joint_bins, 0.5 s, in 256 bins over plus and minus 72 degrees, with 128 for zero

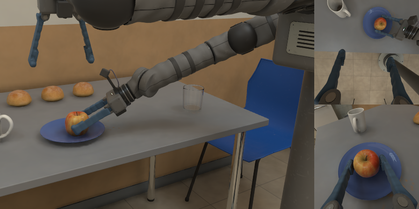R joints 59 -19 -100 35 46 -11 33, 625 327 40, 49 70 -52, 82 -58 0, 75. L joints 68 75 -57 105 123 -113 44, 500 450 282, 16 -6 -98, -36 -93 0, 124. Camera -260 925 479, 64 -69 -33, -73 -69 4

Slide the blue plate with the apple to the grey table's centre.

128 128 128 128 128 128 128 255 128 128 128 128 128 128 128 255
